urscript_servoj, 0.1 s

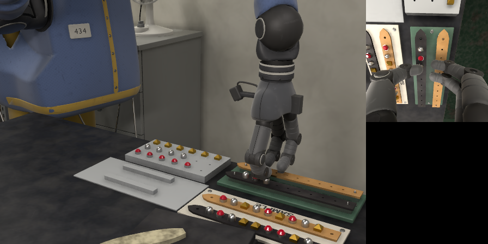R joints 116 21 -126 83 -67 27 52, 894 -142 36, 1 -1 -100, -14 99 -1, 15, tips 0 -21 162, 15 17 160, -15 17 160. Torso joints 443. Base. Camera 1312 -801 396, -66 68 -32, 72 70 0
servoj([2.0317, 0.3578, -2.1976, 1.4497, -1.1720, 0.4660, 0.9066])
rq_move(229)
set_thumb([0.000, -0.021, 0.162])
set_index([0.015, 0.017, 0.160])
set_middle([-0.015, 0.017, 0.160])
set_torso([0.443])
set_base([0.000, 0.000, 0.0000])

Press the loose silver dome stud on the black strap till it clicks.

servoj([2.0451, 0.3686, -2.1880, 1.4785, -1.1798, 0.4644, 0.9122])
rq_move(219)
set_thumb([0.000, -0.027, 0.166])
set_index([0.015, 0.018, 0.161])
set_base([0.000, 0.000, -0.0005])
